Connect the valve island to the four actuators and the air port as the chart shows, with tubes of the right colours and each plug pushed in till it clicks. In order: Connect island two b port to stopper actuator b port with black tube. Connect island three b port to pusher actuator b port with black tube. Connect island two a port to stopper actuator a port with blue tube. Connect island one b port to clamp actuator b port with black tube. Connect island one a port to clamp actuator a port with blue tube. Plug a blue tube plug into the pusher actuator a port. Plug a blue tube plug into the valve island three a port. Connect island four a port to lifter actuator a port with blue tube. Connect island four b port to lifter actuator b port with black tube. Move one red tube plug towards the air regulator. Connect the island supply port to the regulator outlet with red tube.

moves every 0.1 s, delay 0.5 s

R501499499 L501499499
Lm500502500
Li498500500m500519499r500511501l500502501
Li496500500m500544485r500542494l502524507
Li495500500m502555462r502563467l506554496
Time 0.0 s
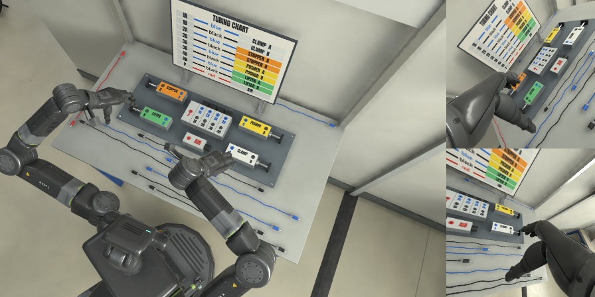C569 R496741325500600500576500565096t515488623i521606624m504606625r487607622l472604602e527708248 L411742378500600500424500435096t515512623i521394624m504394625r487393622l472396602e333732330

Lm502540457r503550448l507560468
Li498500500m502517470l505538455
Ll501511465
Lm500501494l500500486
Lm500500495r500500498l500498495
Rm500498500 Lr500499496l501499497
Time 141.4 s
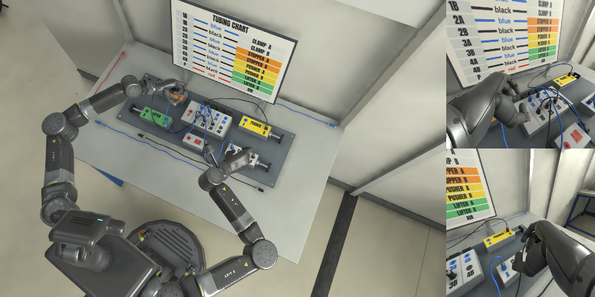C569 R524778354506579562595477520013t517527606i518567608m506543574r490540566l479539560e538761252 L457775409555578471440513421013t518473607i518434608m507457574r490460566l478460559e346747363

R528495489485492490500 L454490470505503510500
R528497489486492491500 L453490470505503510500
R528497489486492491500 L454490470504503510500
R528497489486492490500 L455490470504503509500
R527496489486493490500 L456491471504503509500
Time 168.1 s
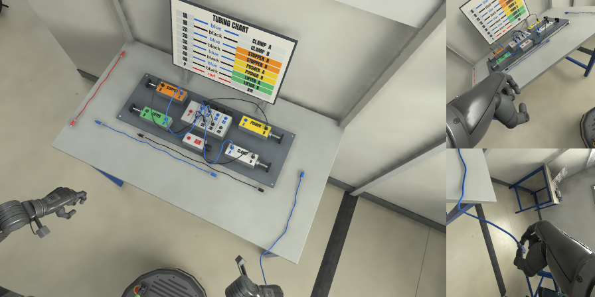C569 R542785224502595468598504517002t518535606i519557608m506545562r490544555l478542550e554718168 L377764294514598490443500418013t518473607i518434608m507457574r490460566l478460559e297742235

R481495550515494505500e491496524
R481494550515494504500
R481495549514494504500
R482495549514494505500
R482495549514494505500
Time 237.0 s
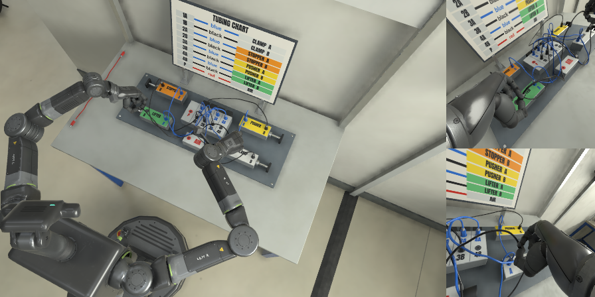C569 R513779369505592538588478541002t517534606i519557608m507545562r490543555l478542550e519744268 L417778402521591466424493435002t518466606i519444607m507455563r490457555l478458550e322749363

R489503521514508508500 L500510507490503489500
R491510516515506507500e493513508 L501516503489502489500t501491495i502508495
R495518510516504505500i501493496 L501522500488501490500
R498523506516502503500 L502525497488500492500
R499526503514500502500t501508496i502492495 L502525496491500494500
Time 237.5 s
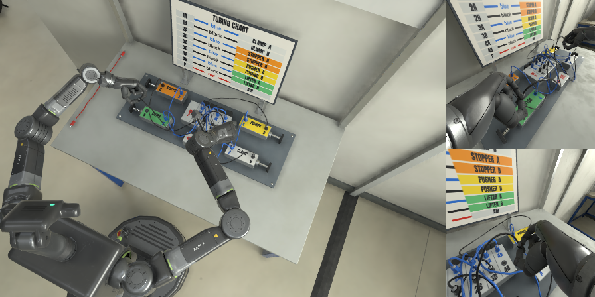C569 R506777384499583556598489518002t517534606i519557608m507545562r490543555l478542550e512749281 L417777410539577449419502441002t518466606i519444607m507455563r490457555l478458550e330756363

R499523502512499501500 L502521497494501495500
R500518500508499500500t501509496i502491496 L501515498496500497500
R500513499504500500500 L501510497497500499500
R500506499 L499505498499500500500
hold
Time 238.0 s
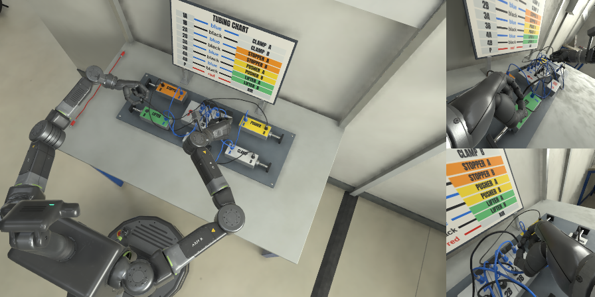C569 R502785392497565576600495508002t517534606i519556607m507545562r490543555l478542550e510759281 L418787411549557434418505443002t518466606i520444607m507455563r490457555l478458550e337765362

hold
hold
hold
hold
R501499499 L501498498
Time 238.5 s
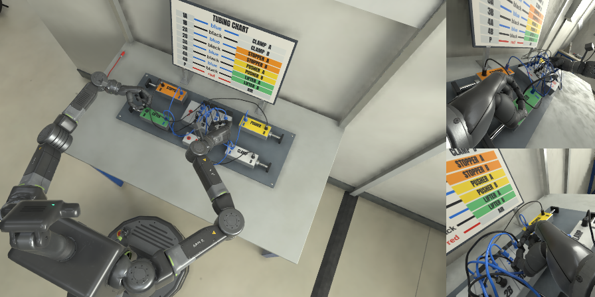C569 R502792393496557582600495509002t518534607i520556608m507545562r490543555l478542550e510764279 L419793411551551431418505443002t518466606i520444607m507455563r490457555l478458550e340767361

R502499499
L501498498
hold
hold
hold
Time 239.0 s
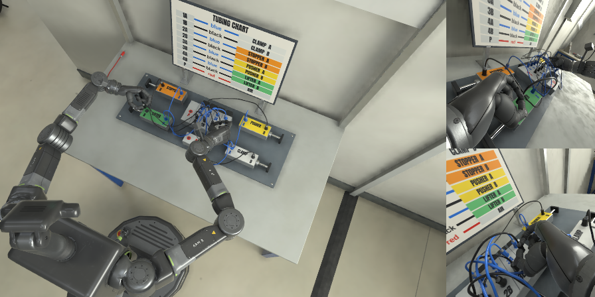C569 R502792393496557582600495509002t518534607i520556608m507545562r490543555l478542550e510764279 L419793411551552431418505443002t518466606i520444607m507455563r490457555l478458550e340767361

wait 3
R500506497500500502500e501499499 L499507498503500501500
R500513495499500503500 L499514498505500502500
R501514496 L499514498
R500510498 L499509499
R500507498500499499500 L499507499501499499500
R500505498499500498500 L500505499502499498500
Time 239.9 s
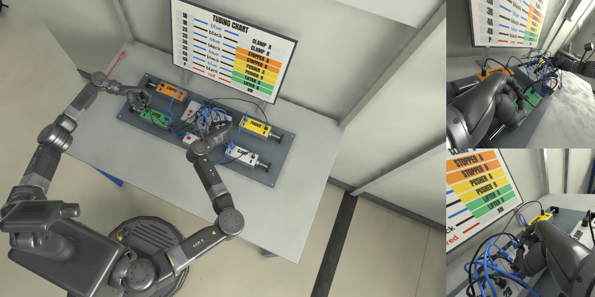C569 R503792393496557582600495509002t518534607i520556608m507545562r490543555l478542550e510764279 L419793411551552431418505443002t518466606i520444607m507455563r490457555l478458550e340768361

R500504497494500497500 L499503499
R500504497490500497500t501511494i501490494 Lt500490495i501510495
R500503498492500498500t501513494i501489494 Lt500489495i501511495
Rt501514493i501487493 Lt500487494i501512494
Rt500515491i499487492 Lt500486493i502514492
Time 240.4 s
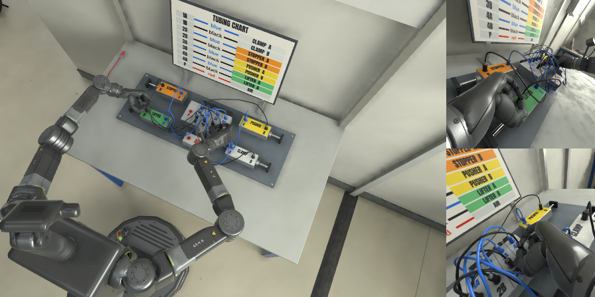C569 R503798392494558581600497509002t518534607i520556608m507545562r490543555l478542550e510765278 L419799411551555434418507443002t518466606i520443607m507455563r490457555l478458550e339770360

hold
R499502498499500501500t500516491 Li498512493
Lt501486492
R500501498
hold
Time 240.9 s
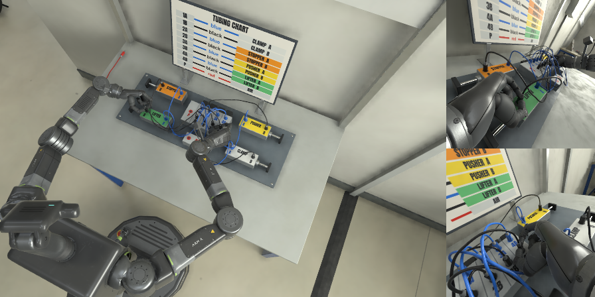C569 R503799391497566575599494509002t519534607i520556608m507545562r490543555l478542550e509764281 L419800411551556435418508443001t519466606i523445607m507455563r490457555l478458550e339771360

hold
hold
R501503498497500498500t501520488i502482488 L499503499502500500500t502482489i504517488e499498501
R501504499495501497500t501521487i502481487 L498506500505500500500t502481488i504518487e497500500
R501507499496501497500 L498508500505500499500e498503499
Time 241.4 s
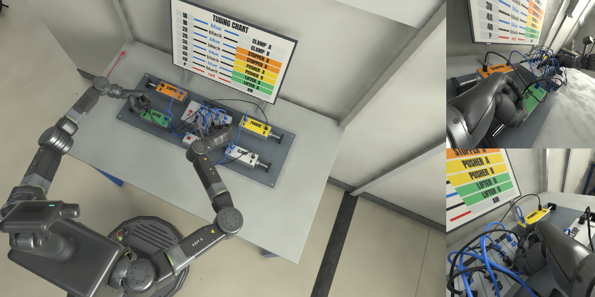C569 R503799391496567574599495509002t519534607i521556608m507545562r490543555l478542550e509764281 L419800411551556435418508443001t518466606i519444608m507455563r490457555l478458550e340771360

R500509498498500497500 L498510500
R499511498499500497500 L498511500501500499500
R499512498499500497500 L498512500501499498500
R499513498499500498500 L498510499
R499513499499500499500 L498511499501500500500
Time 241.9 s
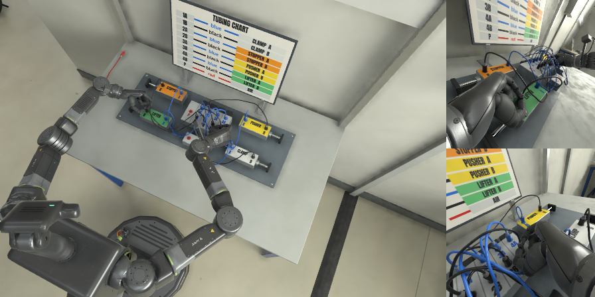C569 R503799392499569572599493509001t520534607i519556608m507545562r490543555l478542550e508763282 L419800411552558437418512443001t520465606i519444608m507455563r490457555l478458550e339771360

L498511499
L498511500
hold
hold
hold
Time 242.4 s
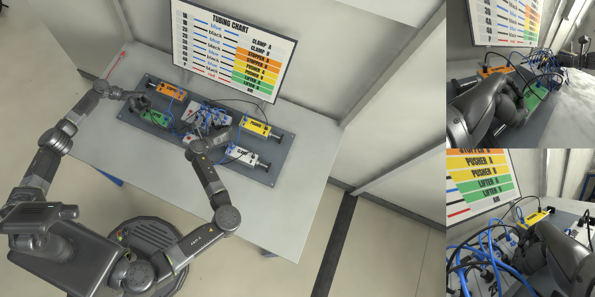C569 R504801392502569572599488509000t522535606i519556608m507545562r490543555l478542550e507764283 L419802411555557439419517443000t521465605i519444607m507455563r490457555l478458550e339772360

R499504499499500500500t499519488l500499501 L499504499500500500500t499486493i503514492
R499499499500500500500t498513492i503488492m500499503r500499502l500499502e502497499 L500499498t499495498i501505498
R499498499t496502498i500500498m500498507r500498506l501499503 L500499498t500501500i501500500
Rt496493500i499509500m500500508r500499506l501498507 L500499498t500501500i500499500
R500499498t496493500i499511500m499500509r500498507l500498504 Lt501502500i500499500
Rt496492501i499510501r500499505l500499502 Lt500502500i500498500
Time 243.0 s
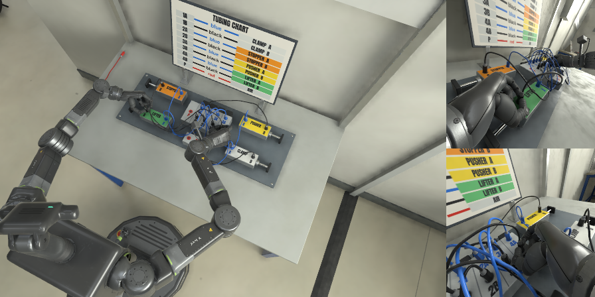C569 R503801392503569572599487509000t522535606i519556608m507545562r490543556l478542550e507764283 L419802411554558439419517444000t522464605i519444607m507455563r490457555l478458550e339772360

Ri499504501r500499503l500500502 Lt499506500i499493499m500501502r500501502l500501501
Ri499500500m500500501r500500502 Lt497509502i499491499m500501505r500503503l501503503
Rt499499500i500499500 Lt496506501m500500506r500501505l501501504
R499499499i500499500l500500501 L499498499t497501501i499498501m500500506r500501504l501502504
R499496497 L497492501t497498500m500500506r500501506l501500505
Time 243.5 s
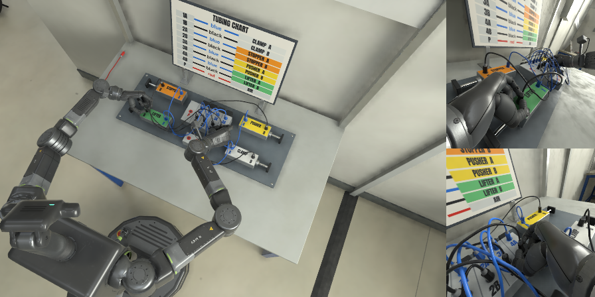C569 R504801392503569572599487508010t518529606i518565607m506544573r490540564l478539556e508763283 L419802411554558439419517444004t522467605i519442608m507455563r490457555l478458550e337773360

R499491495t499500500l501500501 L495484504m500501505r500501505
R500482491 L492473508r500500504l500499503
R500473486t500501500 L488465510r500500502l500500502
R501464481500499500500t501501500e512483487 L483460511501500500500
R500460479500498500500l500499501e514479485 L478462509503501501500
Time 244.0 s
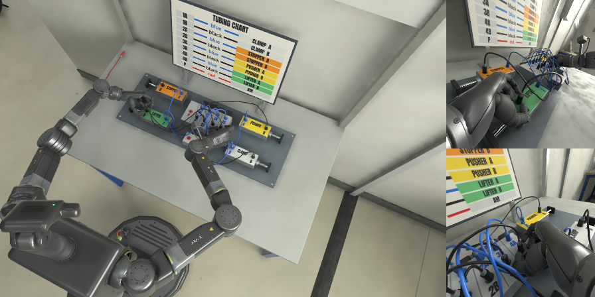C569 R503801391503569572599487509014t517526607i517567608m506544574r490540566l478539559e508763282 L419802411554558439419517444015t519474606i518433608m507456570r490459561l478461555e337772360

R501462474498496499500 L468469506505502503500
R501470469496493498500 L460479502507503505500
R502477464494489497500 L452486499510504506500e469487497
R503485461493486496500 L448492496511504506500e464489494
R503489458492484495500 L445494495512504506500
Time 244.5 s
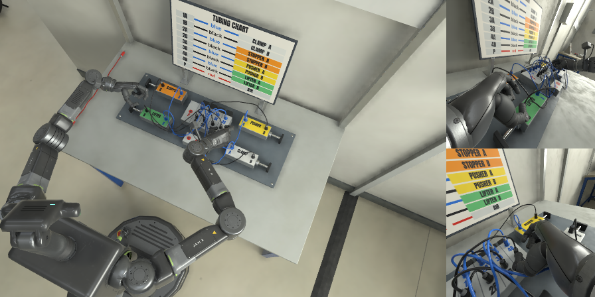C569 R503788385502569572599487509013t517527607i517567608m506544574r490540566l479539559e513756276 L413786416554559440419518444012t517472606i517434608m507457574r490460566l478461559e335763362

R503491458491483495500 L445496495512505507500
R503492458491483496500 L445496496512505507500
R503492459492483496500 L446496496512505507500
R503491459492484496500 L446495496511504507500
R503491458491484495500 L446495496511504507500
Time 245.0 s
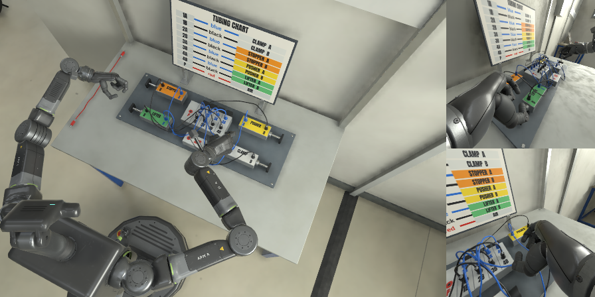C569 R504776367494575566595484528013t517527607i517567608m506544574r490540566l479538560e522749257 L389778417545572448414518452012t517472606i517434608m507457574r490460566l478461559e318757360

R503491458491483495500 L445495495512505507500e473489487
R503492459492483496500 L446496495512505507500e474488486
R503492459492484496500 L446496496512504507500
R503491458491484495500 L446496496512504507500
R502491458491483495500 L445496495512504508500
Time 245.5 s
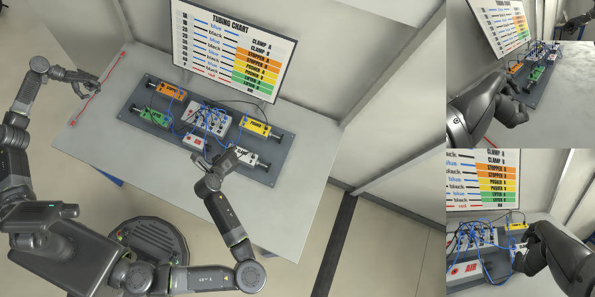C569 R505772345483585550581483557013t517527607i517567608m506544574r490540566l479538560e525744232 L360777416531587462409516462012t517472606i517434608m507457574r490460566l478461559e302754354

R502492458491483495500 L445496495511505508500
R503492459491483496500 L446496495511505507500
R503492459491483496500 L446496496512504507500
R503493462492485496500 L447497496512504507500
R502494467493487496500 L450497496511504507500
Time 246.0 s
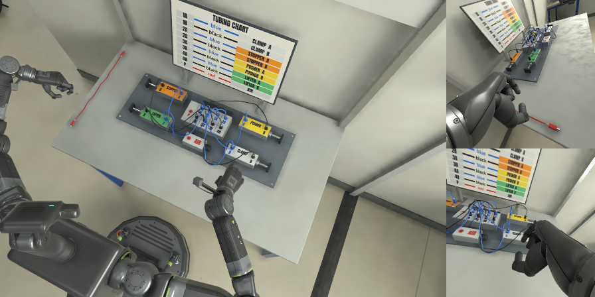C569 R506768323479593530559487580013t517527607i517567608m506544574r490540566l479538560e521742211 L331776415518596480404512473012t517472606i517434608m507457574r490460566l478461559e289749346

R502495475495490497500 L457497496509504506500
R501497484496493498500e498504493 L468498497507503505500
R501499493 L483499499
hold
L501499501
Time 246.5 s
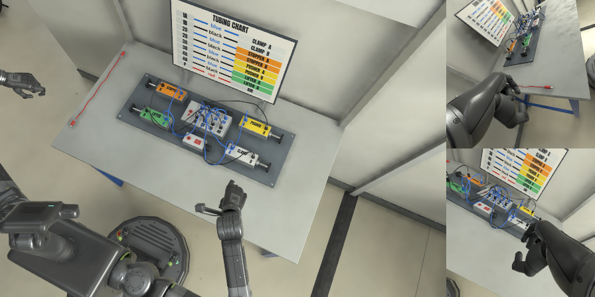C569 R507764302481598511533496594013t517527607i517567608m506544574r490540566l479538560e515742197 L302774414505600500402505482012t517472606i517434608m507457574r490460566l478461559e281746339

R501500500
hold
hold
hold
R502501500 L502500501
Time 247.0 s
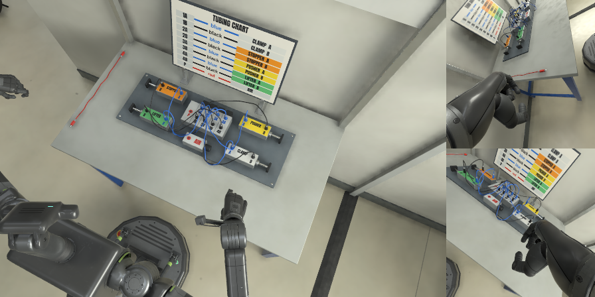C569 R507763295483598505525499597013t517527607i517567608m506544574r490540566l479538560e514743196 L290774413499600509401501486012t517472606i517434608m507457574r490460566l478461559e280745337

hold
hold
hold
B499499499
B494493491
B484482477
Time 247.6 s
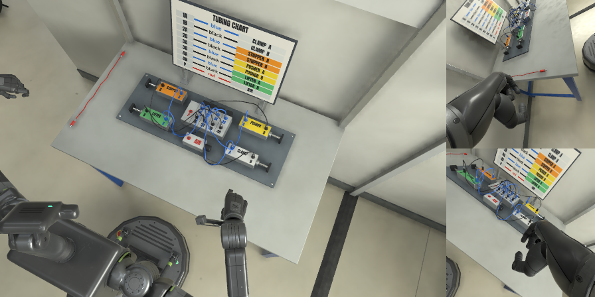C569 R508764295483598505525499597013t517527607i517567608m506544574r490540566l479538560e514743196 L291774413499600508401500486012t517472606i517434608m507457574r490460566l478461559e280745338

B474471462
R504500493 B468465454
B468465454
B474471462
B483481476
B493493491
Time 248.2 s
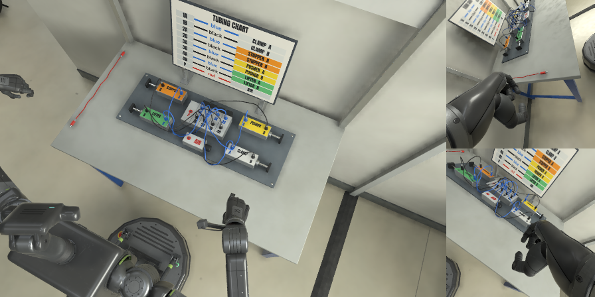C569 R512764285484599505530500595013t517527607i517567608m506544574r490540566l479538560e513743178 L301775413500600508400501490012t517472606i517434608m507457574r490460566l478461559e289745335

hold
hold
hold
hold
hold
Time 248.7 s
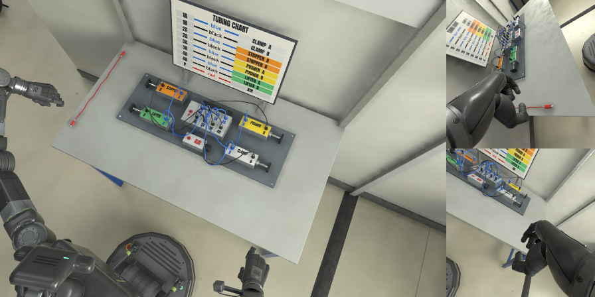C569 R523764246484598509543499590013t517527607i517567608m506544574r490540566l479538560e511743149 L331773401500600509400500504012t517472606i517434608m507457574r490460566l478461559e307745331

hold
hold
hold
hold
hold
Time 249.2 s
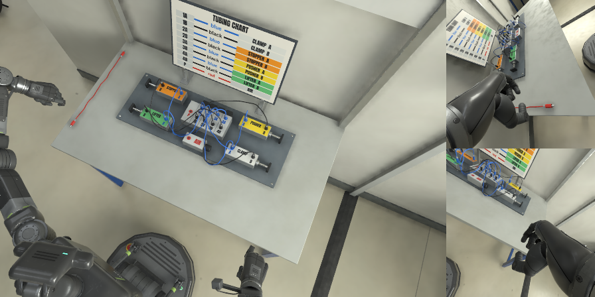C569 R523764248484598508542499591013t517527607i517567608m506544574r490540566l479538560e511743149 L330774403501600508400500504012t517472606i517434608m507457574r490460566l478461559e306745331

hold
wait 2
L501508500
L501519500
L501533501
L501540502
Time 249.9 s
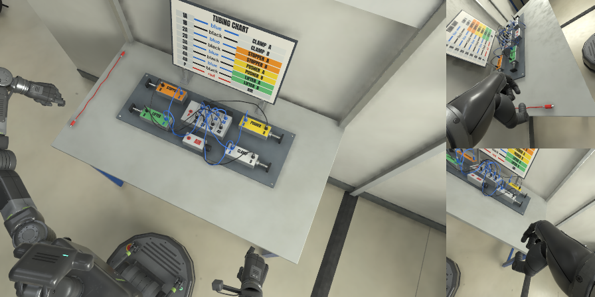C569 R523764248484598508542499591013t517527607i517567608m506544574r490540566l479538560e511743149 L330774403501600508400500504012t517472606i517434608m507457574r490460566l478461559e306745331

L501537501
L501526501
L501513500
hold
hold
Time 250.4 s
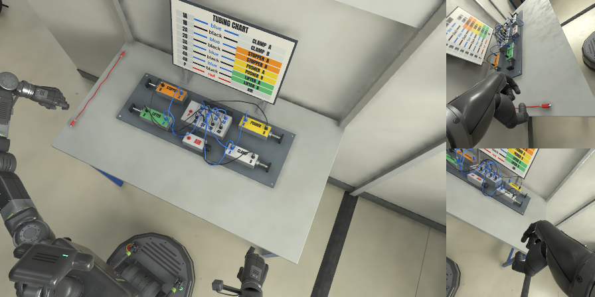C569 R523764248484598508542499591013t517527607i517567608m506544574r490540566l479538560e511743149 L331786403501600508400500504012t517472606i517434608m507457574r490460566l478461559e305748329

hold
L500507500500501501500
L499516499500502501500
L498527498500503500500
L498534498501503500500
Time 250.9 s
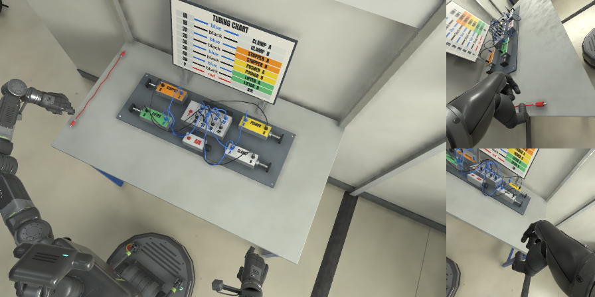C569 R523764248484598508542499591013t517527607i517567608m506544574r490540566l479538560e511743149 L331794404501600508400500504012t517472606i517434608m507457574r490460566l478461559e304750329

L498535498501503500500
L498531498500503500500
L499522499
L500515500
L501509500
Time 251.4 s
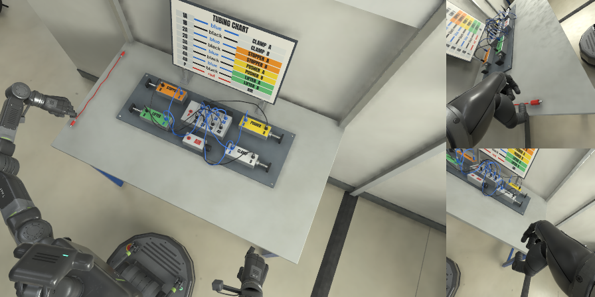C569 R523764248484598508542499591013t517527607i517567608m506544574r490540566l479538560e511743149 L330804403500600509400500507012t517472606i517434608m507457574r490460566l478461559e305753329

L501505499
hold
L500501500i500499500
L500501500
hold
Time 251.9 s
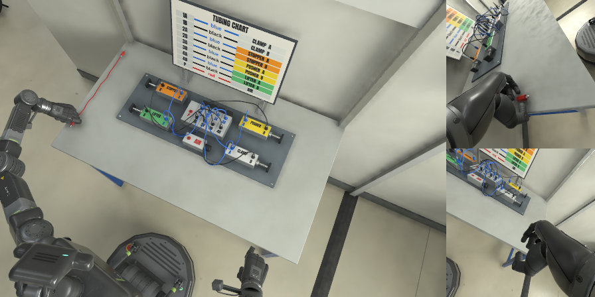C569 R523764248484598508542499591013t517527607i517567608m506544574r490540566l479538560e511743149 L329816403501600509401500510012t517472606i517434608m507457574r490460566l478461559e307757330

hold
Lt500495500i500504501
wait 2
Li501504501
Li500504501
Lt500498500i500504501
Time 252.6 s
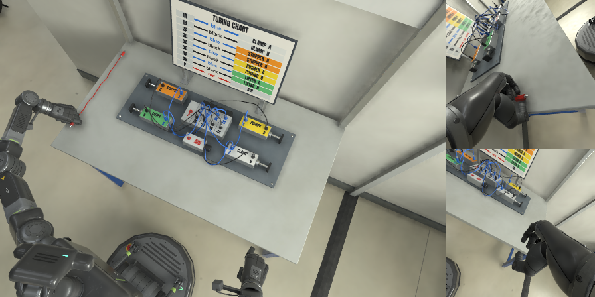C569 R523764248484598508542499591013t517527607i517567608m506544574r490540566l479538560e511743149 L329816403501600509401500510011t517472606i518434607m507456574r490460566l478461559e307758330

Lt501501500i499500500
Lt501498499i500502499m500500499r500500499l501500499
Lt501496497i501504497m500500497r500500497l501500497
Lt501494497i501506497
Lm500500497r500500497l501500497
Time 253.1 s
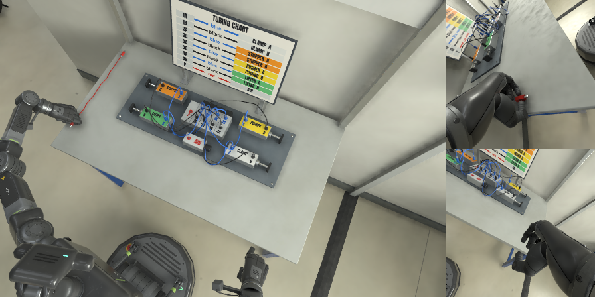C569 R523764248484598508542499591013t517527607i517567608m506544574r490540566l479538560e511743149 L330816402501600509401500510004t517467606i518440608m507456574r490460566l478461559e307758330

Lt500495498i501506498m500500497r500500497l501500498
Lm500500497l500500498
Lt500494498m500500497r500500497l500500498
Li501506498m500500497l500500498
Lt500493497i501507497m500500497r500499497l500499498
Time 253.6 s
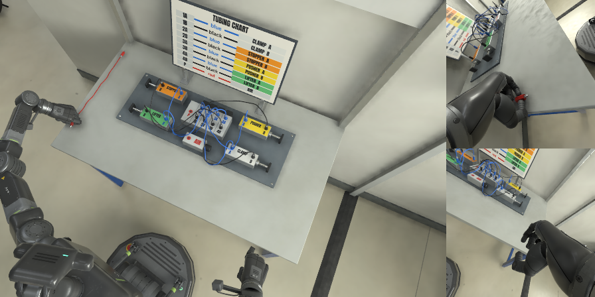C569 R523764248484598508542499591013t517527607i517567608m506544574r490540566l479538560e511743149 L329816403501600509401500510002t518466605i518441606m507456571r490460563l479461556e307758330

Lt501491496i502509496m500500497e499493500
Lt501490496i502510496l500499499
Lm500499498r500499499l500499499e499491501
Li501510495
Le500492501
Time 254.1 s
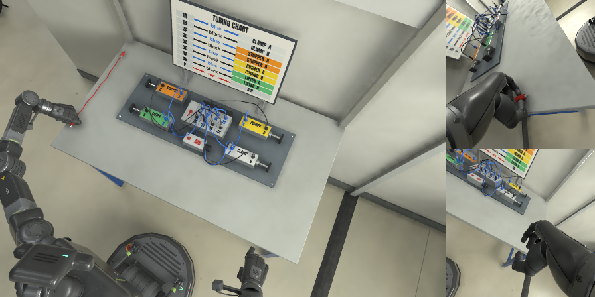C569 R523764248484598508542499591013t517527607i517567608m506544574r490540566l479538560e511743149 L329816402501600509401500510002t517466606i518442607m507456566r490460559l479460553e307758330

Lr499499499l500499499
Le501491501
hold
Le501492502
hold
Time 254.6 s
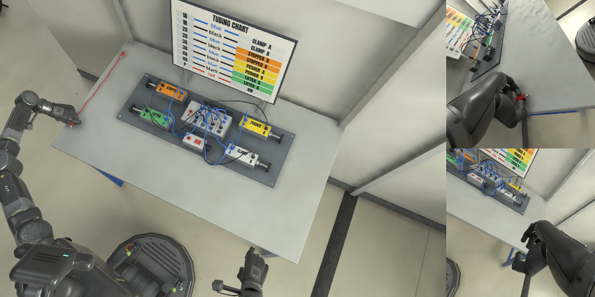C569 R523764248484598508542499591013t517527607i517567608m506544574r490540566l479538560e511743149 L329816402501600509401500510002t517465606i518442607m507455563r490459557l478459552e307753330

L500498499
L500495497500499500500
L500491491500497500500
L500489482501494500500
L500489469501490500500
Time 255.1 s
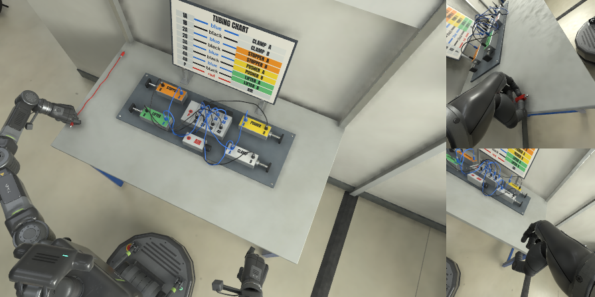C569 R523764248484598508542499591013t517527607i517567608m506544574r490540566l479538560e511743149 L329816402501600509401500510002t517465606i518442607m507455563r490458556l478458551e307750331

L500491460500487500500
L501493455500485500500
L502494453500485499500
L509495456500486499500
L519496460499487499500e483490464
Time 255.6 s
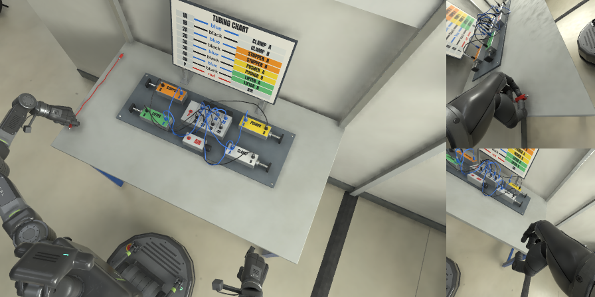C569 R523764249484598508542499591013t517527607i517567608m506544574r490540566l479538560e511743149 L329813395499600509400499502002t517465606i518442608m507455563r490458556l478458551e296746321

L532498467499489499500
L542499472500491500500
L548500474500492500500
L551500475499492499500
L551500476499492499500
